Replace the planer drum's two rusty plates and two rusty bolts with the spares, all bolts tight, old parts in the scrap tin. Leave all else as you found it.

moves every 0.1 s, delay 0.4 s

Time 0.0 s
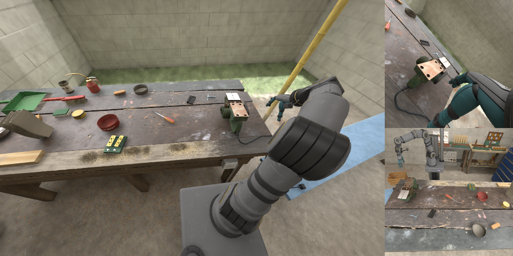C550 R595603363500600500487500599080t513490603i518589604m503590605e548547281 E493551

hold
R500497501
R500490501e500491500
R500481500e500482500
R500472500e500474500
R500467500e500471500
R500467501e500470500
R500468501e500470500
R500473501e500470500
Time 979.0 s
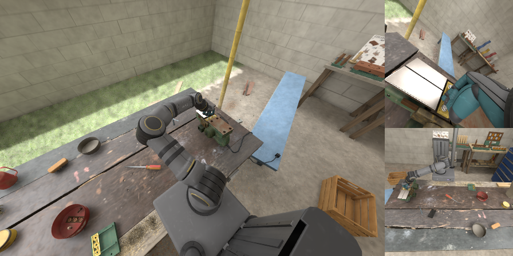C551 R525651397500600500591500541000t517537568i515539604m505537562e464587318 E462552

R501499499
Ri500499500
Ri500500501
hold
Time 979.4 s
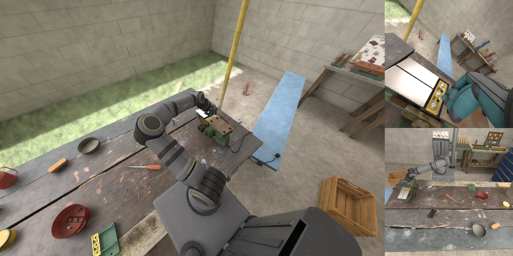C551 R528648394500600500591500541000t517537567i515540605m505537562e464583316 E462552

hold
hold
hold
R506504502
R511508504
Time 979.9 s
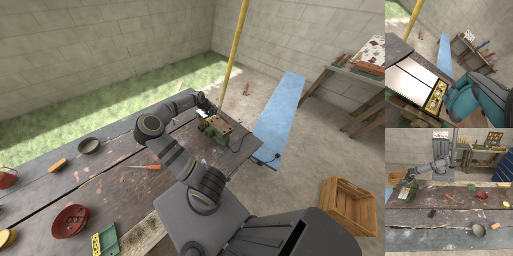C551 R528647394500600500591500541000t517537567i515540604m505537562e464583316 E462552

R512512504
R509513503
R504510501
hold
hold
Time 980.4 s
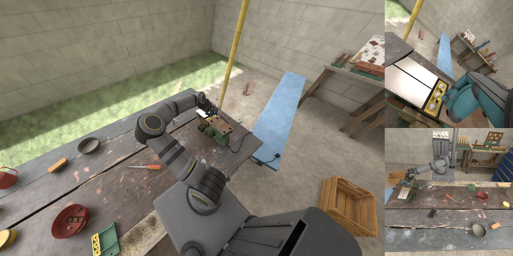C551 R530649394500600500591500541000t517537567i515539604m505537562e465583317 E462552

hold
R500501501
hold
Ri499502501
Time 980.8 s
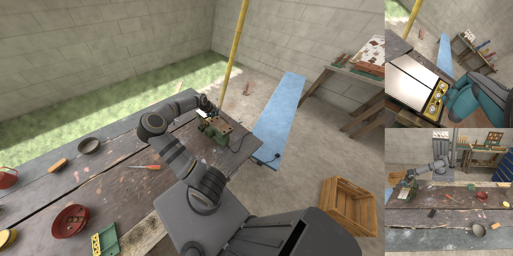C551 R531652395500600500591500541000t517537567i515539604m505537562e466584319 E462552

R499501502
R498501504i499503501
R497501505i499503501
R496501506i499503501
R496501506
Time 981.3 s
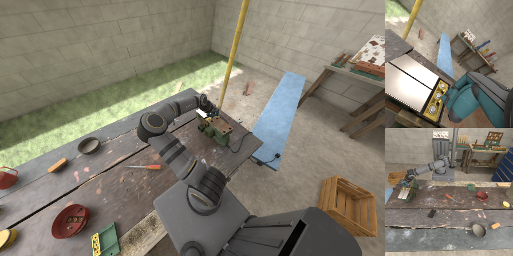C551 R531652395500600500591500541000t517537567i515539604m505537562e466584319 E462552

R496501506
R496502506
R496503506
R496503506
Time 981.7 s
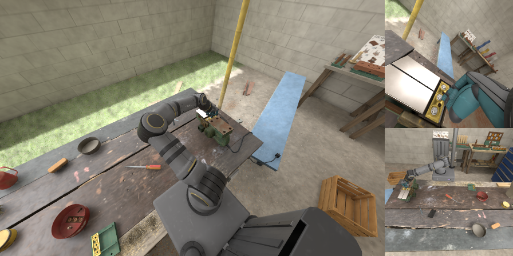C551 R531651396500600500591500541000t517537567i514540605m505537562e466584319 E462552

R497503506
R497504506
R497504505
hold
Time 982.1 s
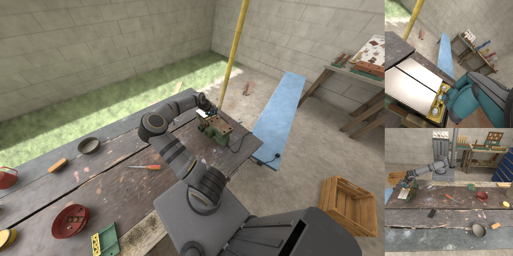C551 R529652398500600500591500541000t517537567i514541605m505537562e466585320 E462552

hold
hold
hold
R499495500
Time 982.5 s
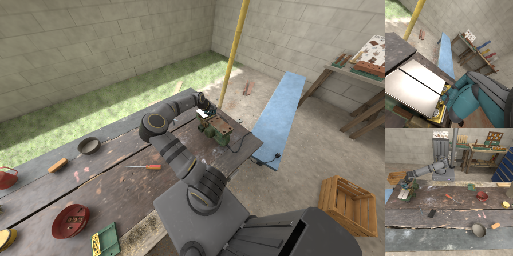C551 R528652399500600500591500541000t517537567i514541605m505537562e466586321 E462552

R499489498
R499486492
R500486486i500499500
R500491487
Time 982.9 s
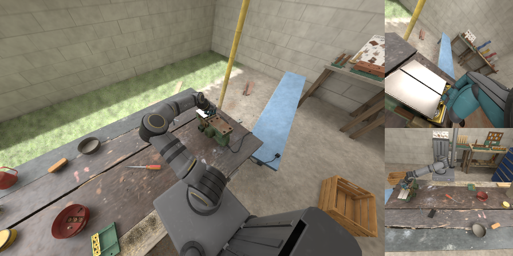C551 R528653400500600500591500541000t517537567i514541605m505537562e466587321 E462552

R500495491
hold
hold
hold
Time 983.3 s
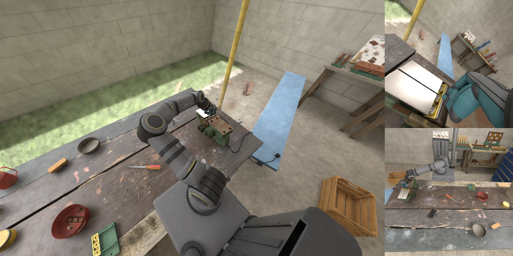C551 R528649397500600500591500541000t517537567i514541605m505537562e466585319 E462552

hold
R501504495
R502508491e496503497
R502508491
R502506494
hold
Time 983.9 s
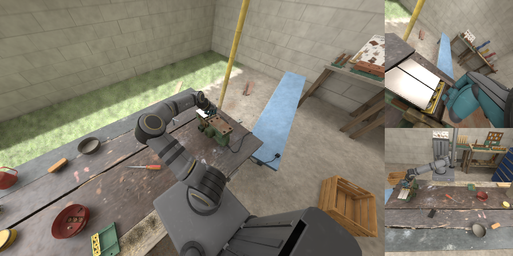C551 R528648395500600500591500541000t517537567i514541605m505537562e465583317 E462552

hold
hold
hold
hold
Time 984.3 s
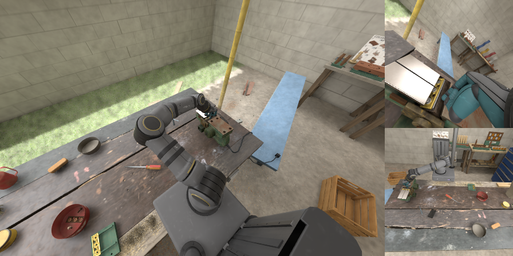C551 R528650393500600500591500541000t517537567i514541605m505537562e464584316 E462552

R500501501
hold
R500502500
R500503500
R500503500
R500500500
hold
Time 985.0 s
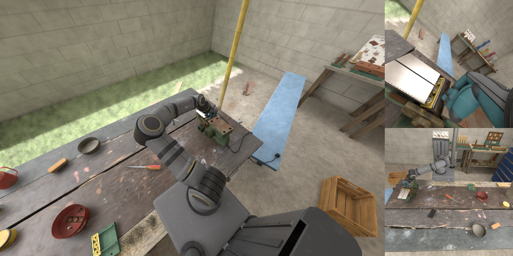C551 R528651393500600500591500541000t517537567i514541605m505537562e464584316 E462552

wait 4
Ri500499500
R500501501
R500503502
R498502504
R496502507
R494502510i500501500
R493503511i500502501
R493505511
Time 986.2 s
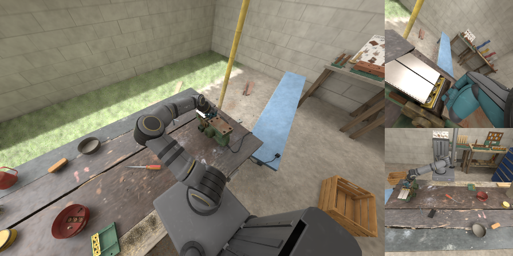C551 R529651393500600500591500541000t517537567i515539604m505537562e464584317 E462552

R493505510
R495505507
R497504504i499503501
R499498502
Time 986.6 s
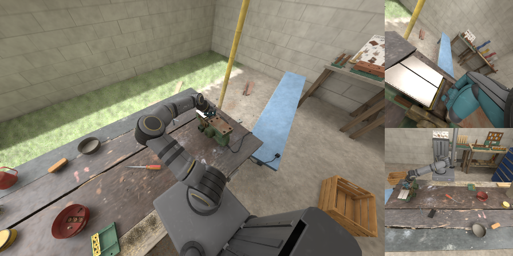C551 R527651396500600500591500541000t517537567i515538604m505537562e464585317 E462552

R501492499i499503501
R506487492i499503501
R510485486i500501500
R509489486i500499500
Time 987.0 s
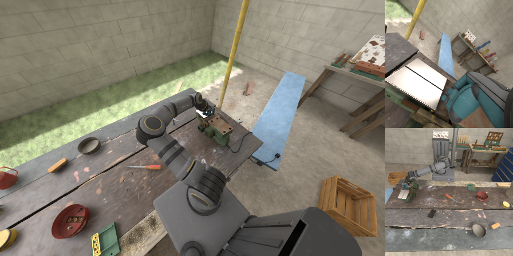C551 R525652398500600500591500541000t517537567i515539604m505537562e464587318 E462552

hold
hold
hold
hold
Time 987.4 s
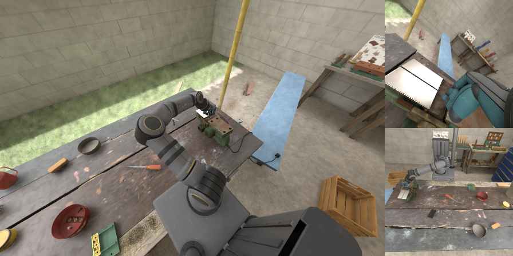C551 R527649395500600500591500541000t517537567i514541605m505537562e464585317 E462552

R502506499
R502511498
R502511498
hold
R501503499
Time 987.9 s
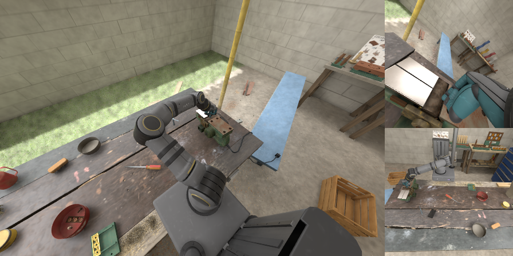C551 R528648394500600500591500541000t517537567i514541605m505537562e464583316 E462552

hold
hold
hold
hold
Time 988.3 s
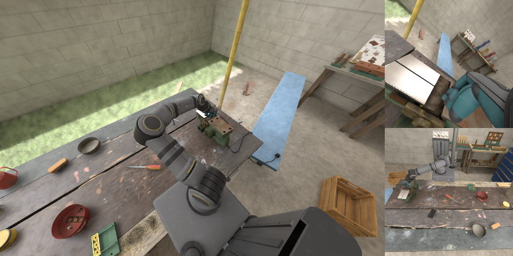C551 R528651393500600500591500541000t517537567i514541605m505537562e464584316 E462552

hold
R500501500
R500502501
R500503500
R500503501
R500500500
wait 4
R500500501
hold
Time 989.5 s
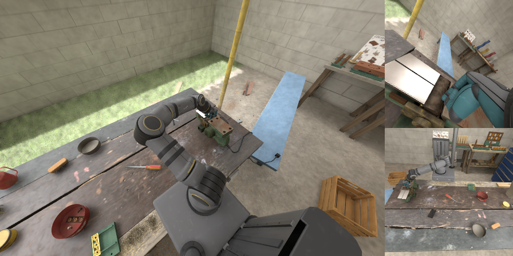C551 R528651393500600500591500541000t517537567i514540605m505537562e464584316 E462552

R500501501
R500503501
R498503504
R496502507499501500500
R493503510
R493504511
R493505511500500500500
R494506510
R495506507
